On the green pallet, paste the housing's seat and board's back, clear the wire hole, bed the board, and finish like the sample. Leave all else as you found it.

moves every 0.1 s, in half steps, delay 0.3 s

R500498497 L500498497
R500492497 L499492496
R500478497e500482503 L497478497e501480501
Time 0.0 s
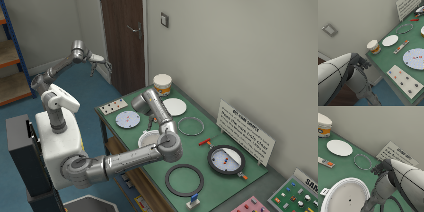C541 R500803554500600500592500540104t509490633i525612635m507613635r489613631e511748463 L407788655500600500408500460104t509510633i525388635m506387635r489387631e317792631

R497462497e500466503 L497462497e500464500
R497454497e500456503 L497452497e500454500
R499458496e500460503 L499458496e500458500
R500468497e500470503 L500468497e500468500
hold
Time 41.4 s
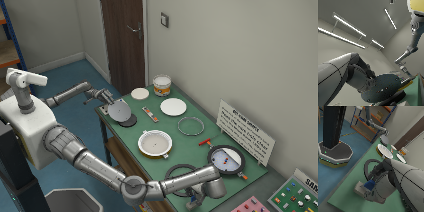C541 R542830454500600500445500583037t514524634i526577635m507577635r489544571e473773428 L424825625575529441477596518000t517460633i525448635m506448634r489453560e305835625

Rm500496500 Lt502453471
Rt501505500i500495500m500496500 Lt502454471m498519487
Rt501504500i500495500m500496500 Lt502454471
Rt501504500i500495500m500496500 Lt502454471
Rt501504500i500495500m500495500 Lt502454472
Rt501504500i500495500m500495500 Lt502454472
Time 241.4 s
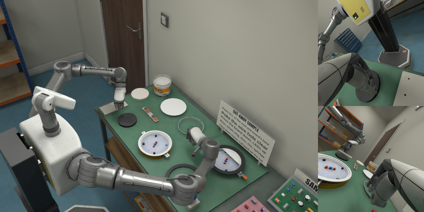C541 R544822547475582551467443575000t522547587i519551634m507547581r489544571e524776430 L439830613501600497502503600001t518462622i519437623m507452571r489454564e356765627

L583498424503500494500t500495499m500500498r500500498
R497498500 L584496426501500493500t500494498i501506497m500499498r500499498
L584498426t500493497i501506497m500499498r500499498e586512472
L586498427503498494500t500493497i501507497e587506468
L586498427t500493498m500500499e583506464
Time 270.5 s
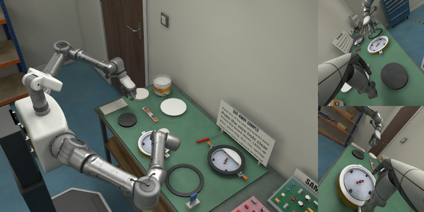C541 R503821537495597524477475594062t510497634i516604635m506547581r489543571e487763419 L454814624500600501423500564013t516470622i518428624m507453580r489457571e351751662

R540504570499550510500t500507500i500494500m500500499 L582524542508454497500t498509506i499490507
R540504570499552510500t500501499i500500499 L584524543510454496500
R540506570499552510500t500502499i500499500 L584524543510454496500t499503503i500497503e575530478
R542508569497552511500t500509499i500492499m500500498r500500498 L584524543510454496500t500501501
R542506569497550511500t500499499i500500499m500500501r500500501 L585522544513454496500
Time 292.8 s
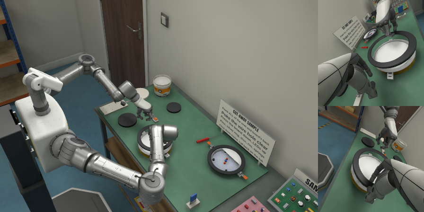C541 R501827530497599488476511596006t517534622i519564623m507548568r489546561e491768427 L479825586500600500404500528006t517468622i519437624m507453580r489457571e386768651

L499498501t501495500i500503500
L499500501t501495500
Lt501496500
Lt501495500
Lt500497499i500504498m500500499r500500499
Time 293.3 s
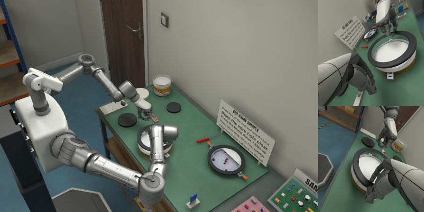C541 R501827530496599488476511596006t517534622i519564623m507548568r489546561e491768427 L479825586500600500404500528000t518460622i520444624m507453580r489457571e386768651

Lm500500497r500500497
R497504500 Lt500497499i501504498m500500496r500500497
R496516501 Lt500497499m500500497r500500497
R496526501 Lm500500497r500499497
R496534501
R496532501 Lm500500498
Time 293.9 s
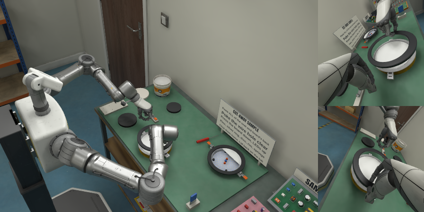C541 R501828530496599488476511596006t517534622i519564623m507548568r489546561e491768427 L479825586500600500404500528000t518457623i520445624m507453577r489457569e386768651

R496522501
R496514501501500499500
R497510500 Li500502498
R497508500 Lt500498499
R497504500
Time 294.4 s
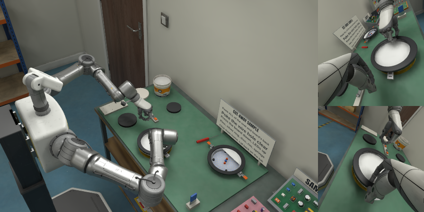C541 R501835530496599488476511596006t517534622i519564623m507548568r489546561e491772428 L479825586500600500404500528000t518457623i520445624m507453574r489456566e386768651

R497502500t501504499i501495498
Rt500501500i500500501
Rt500499500i500501500
hold
Rt500499500i500501499 Li501502499
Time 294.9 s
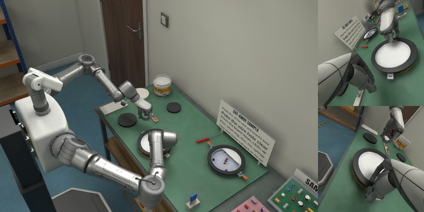C541 R501838530497599488476510596006t517534622i519564623m507548568r489546561e491773428 L479825586500600500404500528000t518457622i520444624m507453574r489456566e386768651

Rt500499500i500501500
Rt499495500i499505500m500500501r500500501
Rt498490500i498510500m500499506r500498505
Rt499492500m500498508r500499506
Rt500498500m500499508r500499506
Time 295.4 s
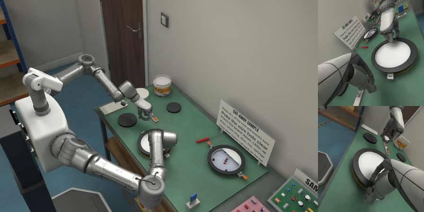C541 R501838530497599489476510596009t517532622i519566623m507548568r489546561e491774428 L479825586500600500404500528000t518457622i520444624m507453574r489456566e386768651

Rm500500506r500499505
Rr500499504
R499492501m500500502
R497480500
R497470500r500500501
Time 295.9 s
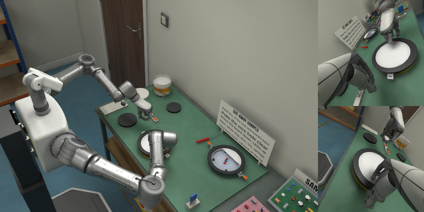C541 R501838530497599489476510596021t515525622i517576623m507547578r489544569e491774428 L479825586500600500404500528000t518457622i520444624m507453574r489456566e386768651

R497468500
R499474501
hold
R497496500
hold
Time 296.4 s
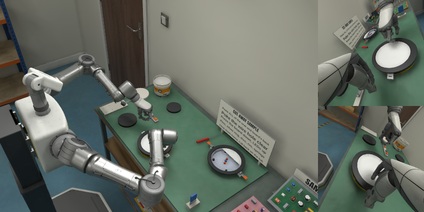C541 R501833530497599489476510596020t516525622i517576623m507547580r489543571e491771427 L479825586500600500404500528000t518457622i520444624m507453574r489456566e386768651

hold
Rt500503500i500497500 L500500497
R497498500501500499500t501505500i500496500 L503502494
Ri501496500 L507506490t500499499e513502493
R499498499503500500500t501504500i501496500 L510508484e520502488
R499498499504500499500t501504500i501496500 L511508483
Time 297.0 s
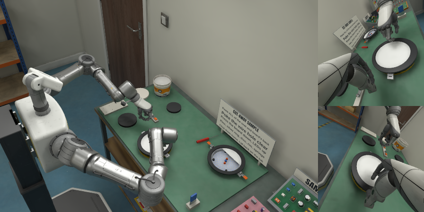C541 R501832530497599489476510596019t516526622i517575623m507547580r489543571e491770427 L479825586500600500404500528000t518457622i520444624m507453574r489456566e386768650

R497500497504500499500t501504500i500496500 L513508484
R496500499504500499500t501504500i500496500 L511508486
R497498500504500499500t501504500i500496500 L510510484
R497498500506500497500t500504500i500496500 L511510486
R496498499507500499500t500504500i500496500 L513508484
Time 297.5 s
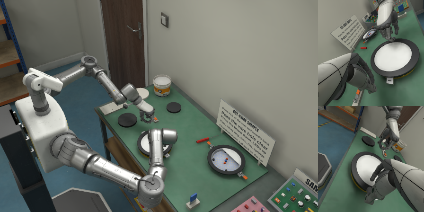C541 R501832530498600491476508597009t517533622i519569623m507547580r489543571e490771426 L483827583500600500404500528000t518458622i520444624m507453574r489456566e391769648

Rt501504500i501496500 L511508486
R499500499504500499500t501504500i501496500 L510508484t500498500
R497502500504500499500t501504500i501496500 L510512484
R497504500504500499500t501504500i500496500 L510514487t500498499
R497512500504500499500t501504500i500496500 L506518491
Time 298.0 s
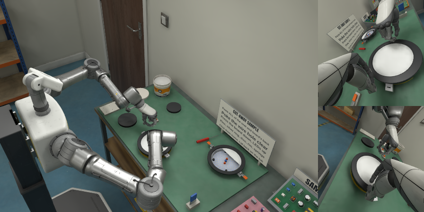C541 R501832530499600496476503597000t518539622i519563623m507547580r489543571e489771423 L486830579500600500404500528000t518458622i520444624m507453574r489456566e395772645

R496518499t500500501i500499500 L500520497
R497516497t500503499i500496498m500500499r500500499 L496518499
R499510496t500507497i501493496m500500497r500500497 L494512500
R499512496t501510496i502490495m500500496r500500497 L493512501
R500514494t500504499i500496499m500500496r500500497 L492514503
